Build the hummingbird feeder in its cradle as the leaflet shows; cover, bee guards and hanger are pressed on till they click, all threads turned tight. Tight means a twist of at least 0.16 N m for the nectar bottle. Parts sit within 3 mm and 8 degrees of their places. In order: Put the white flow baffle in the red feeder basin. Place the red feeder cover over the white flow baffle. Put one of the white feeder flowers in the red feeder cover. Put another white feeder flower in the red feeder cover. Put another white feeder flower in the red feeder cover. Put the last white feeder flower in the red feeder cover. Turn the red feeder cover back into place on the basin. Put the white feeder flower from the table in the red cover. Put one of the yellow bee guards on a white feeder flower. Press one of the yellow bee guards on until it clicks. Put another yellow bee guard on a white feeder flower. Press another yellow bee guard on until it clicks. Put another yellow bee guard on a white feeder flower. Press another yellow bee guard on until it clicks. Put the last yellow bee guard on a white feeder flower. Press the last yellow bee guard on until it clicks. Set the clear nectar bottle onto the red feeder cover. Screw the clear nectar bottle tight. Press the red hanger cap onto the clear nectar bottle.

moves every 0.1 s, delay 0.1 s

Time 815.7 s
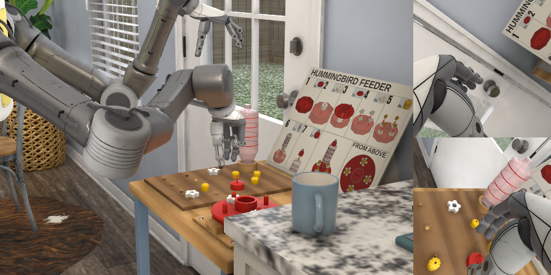C514 R507606612500600500537500593049t513518634i526583635m507583636r490543571e457569513 L506549697512595530403518482104t509510633i525388635m506387635r489387631e436580677

R489510551501486500500
R491513545501486499500
R493515535500487499500
R495515521500490500500
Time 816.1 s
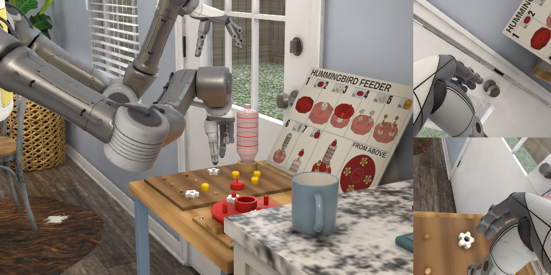C514 R502611633500600500517500598049t513518634i526583635m507584636r490543571e463571530 L506549697512595530403518482104t509510633i525388635m506387635r489387631e436580677

R497511509501493500500
R498506502
hold
hold
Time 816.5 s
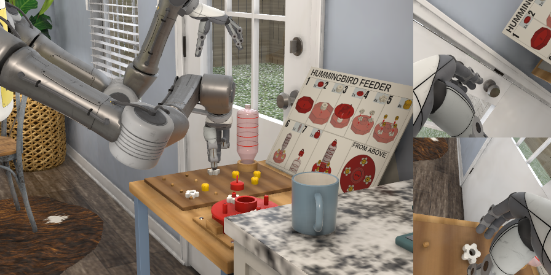C514 R501616639500600500506500600049t513518634i526583635m507584636r490543571e464572535 L506549697512595530403518482104t509510633i525388635m506387635r489387631e436580677

hold
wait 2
R499499499
hold
hold
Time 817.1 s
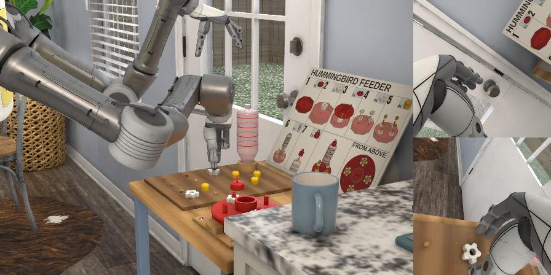C514 R501616639500600500506500600049t513518634i526583635m507584636r490543571e464572535 L506549697512595530403518482104t509510633i525388635m506387635r489387631e436580677

hold
R499506500t500503500i500498500m500497500
R500512500t501505500i500495500m500495500
R499512500t501505500m500494500
R499507500t501505500i500495500m500494500
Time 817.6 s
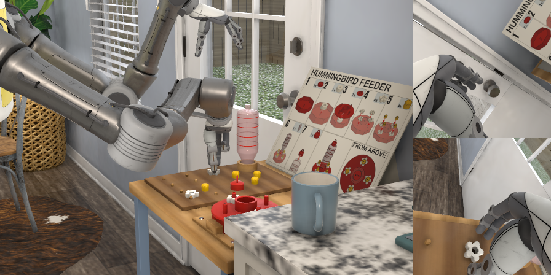C514 R501619639500600500506500600044t514520634i526581635m507581636r490543571e463573535 L506549697512595530403518482104t509510633i525388635m506387635r489387631e436580677

R499503500t501504500i500495500m500494500
Rt501504500m500494500
Rt501504500i500495500m500494500
Rt501504500i500495500m500494500
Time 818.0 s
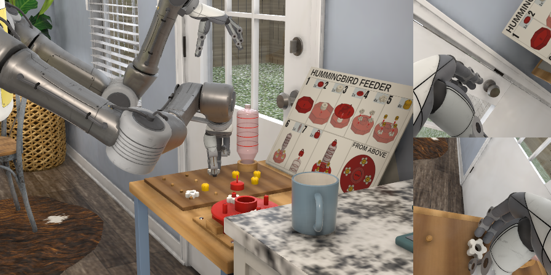C514 R501621639500600500506500600032t514526634i526575635m507573636r490543571e463574536 L506549697512595530403518482104t509510633i525388635m506387635r489387631e436580677

Rt501504500m500494500
Rt500499500i500495500m500499500
Rt500504499i500499500m500498499
Rt501509498i499498499m500497498r500500498
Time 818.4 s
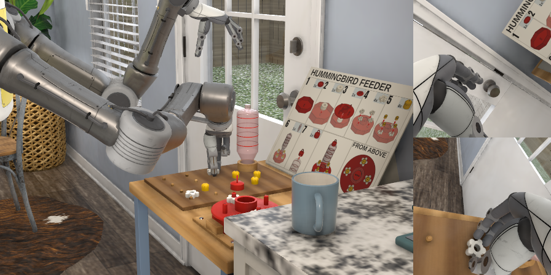C514 R501621639500600500506500600027t515527635i526571636m507569636r490543571e463574535 L506549697512595530403518482104t509510633i525388635m506387635r489387631e436580677

Rt501514497i499497499m500495498r500500497
R499491499t501513497i499495499r500500497
R500482497t501512498i500494499m500494498r500500497
R504475484500502499500t501511497r500500497
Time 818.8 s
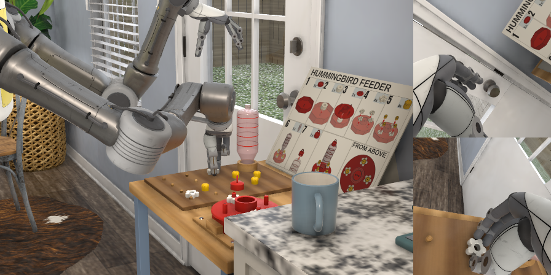C514 R501620639500600500506500600025t515529634i525571636m507569636r490543568e463574535 L506549697512595530403518482104t509510633i525388635m506387635r489387631e436580677

R508473468500505500500t501511497m499493497r500500497
R512476454500506500500t501511497i499494498r500500497
R514483448500506500500t501511497r500501497e493483462
R516488446500506500500t501511497m500494498r500501497
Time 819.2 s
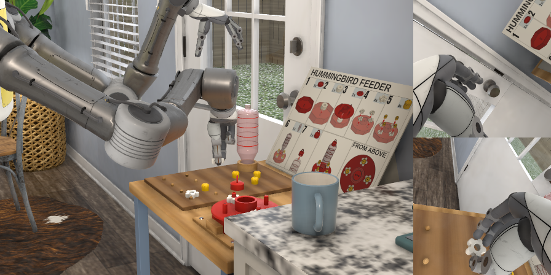C514 R505610627501600500512500599024t515529634i526571636m507568635r490543565e463568525 L506549697512595530403518482104t509510633i525388635m506387635r489387631e436580677

R516492445500506501500t501512497
R516493445500505501500t501512498r500501498
R515495445499505500500t501512497
R515496445499506500500t501512497r499501499
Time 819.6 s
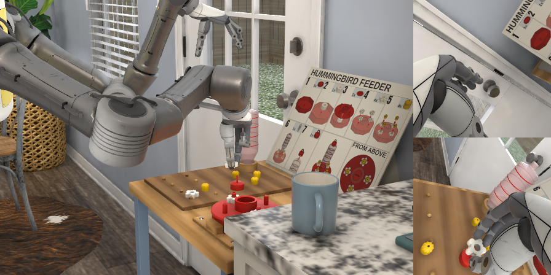C514 R513606604500600501520499598024t515529634i526571635m507568635r490545562e458562509 L506549697512595530403518482104t509510633i525388635m506387635r489387631e436580677

R516497445499506500500t501512497r499502499
R516497445500506500500t501512497
R515498445500506500500t501512497
R514498449499506500500t501512497
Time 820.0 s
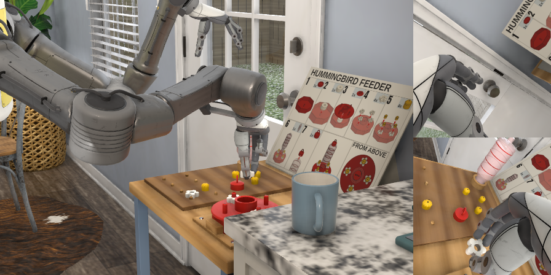C514 R521605581501600501528499596024t515529634i526571635m507568635r489547560e451558496 L506549697512595530403518482104t509510633i525388635m506387635r489387631e436580677

R513499455499506500500t501511497
R509499466499505500500t500511497
R506499477500503500500t500512497
R502499489t500512497
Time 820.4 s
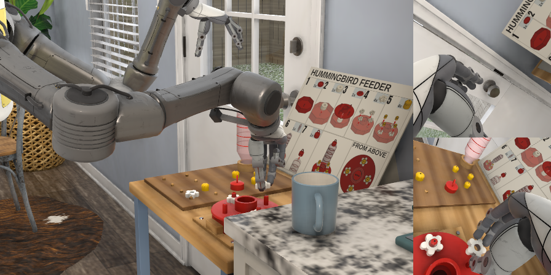C514 R527605562501600500536499593024t515529634i526571635m507568635r489547560e446554490 L506549697512595530403518482104t509510633i525388635m506387635r489387631e436580677

R500498497499501500500t500512497
R499498501t500512497
Rt500512497
Rt500512497
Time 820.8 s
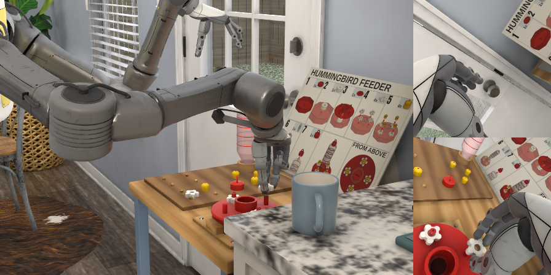C514 R528605559500600500538500593024t515529634i526571635m507568635r489547560e446554489 L506549697512595530403518482104t509510633i525388635m506387635r489387631e436580677

Rt500512497
Rt500512497
R498499502t500512497
Rt500512497
Rt500512497
Rt500512497
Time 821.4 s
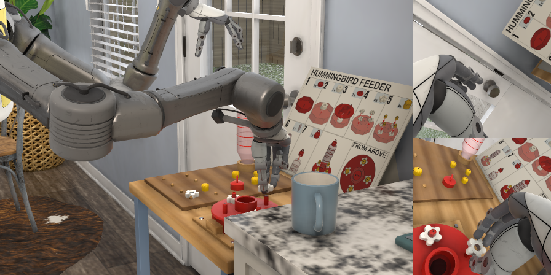C514 R528605559500600500538500593024t515529634i526571635m507568635r489547560e446554489 L506549697512595530403518482104t509510633i525388635m506387635r489387631e436580677

Rt500512497
R499501501t500512497
R500505501t500512497
R500508501t500512497
R500508500t500511497
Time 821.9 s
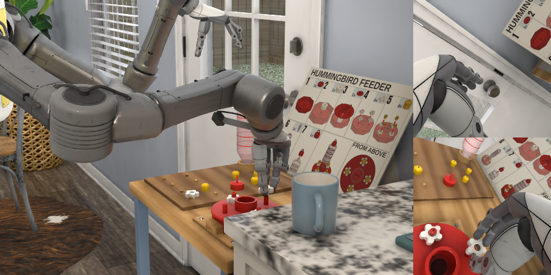C514 R528607559500600500538500593024t515529634i526571635m507568635r489547560e446554489 L506549697512595530403518482104t509510633i525388635m506387635r489387631e436580677

R499508500t500511497
R499508501t500511497
R499508501t500511498
R499508501t500512498
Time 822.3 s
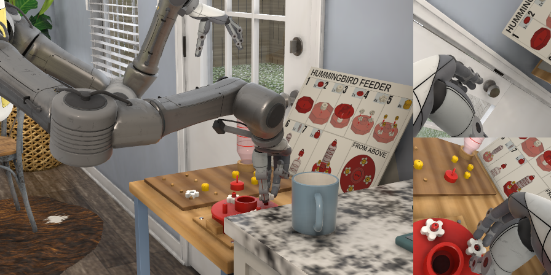C514 R528611559500600500538500593024t515529634i526571635m507568635r489547560e446556490 L506549697512595530403518482104t509510633i525388635m506387635r489387631e436580677

R498506501t500512498
Rt500512497m500495498
Rt500512497
R499499500t500512497
Rt500512497
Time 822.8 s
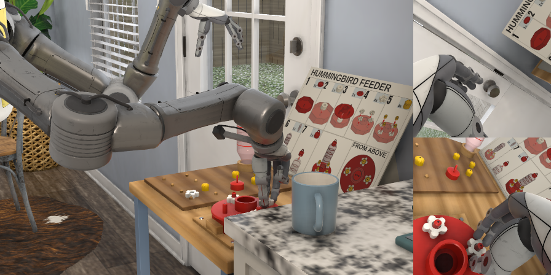C514 R528613559500600500538500593024t515529634i526571635m507568635r489547560e445558490 L506549697512595530403518482104t509510633i525388635m506387635r489387631e436580677

Rt500506499i499497499m500497499
R499498501t500501500i500499500m500499500
Rt500499500i500501500m500501500
hold
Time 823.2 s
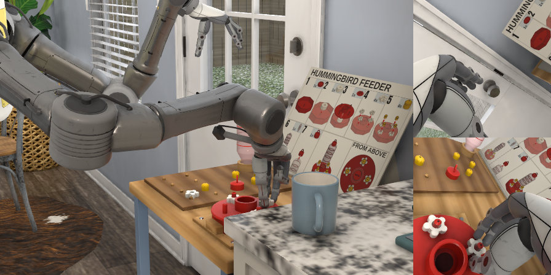C514 R528613559500600500538500593025t515528634i526571635m507569636r489547560e446558490 L506549697512595530403518482104t509510633i525388635m506387635r489387631e436580677

Rt500499500i500501500m500501500
Ri500501500m500501500
R499498501t499496500i500504500m500505500
R499497501t499493500i500508500m500510500r500498505
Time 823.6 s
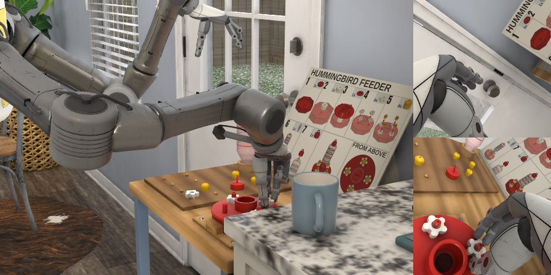C514 R528613559500600500538500593028t515526634i526572635m507570636r489547560e446558490 L506549697512595530403518482104t509510633i525388635m506387635r489387631e436580677

R498493501t499491500i500511500m500512500r501497507
R498485500t499494500i500508500m500509500r501497507
R493480506500505500500r500499506
R480481518500517501500
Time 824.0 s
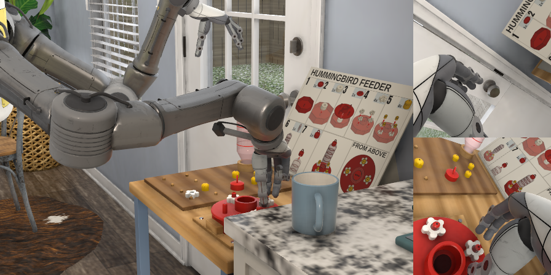C514 R528610559500600500538500593048t513518634i526583635m507582636r489544566e446556490 L506549697512595530403518482104t509510633i525388635m506387635r489387631e436580677

R468486529500527501500r500500503
R460492537500531500500
R457498541500532500500
R456503542500532500500
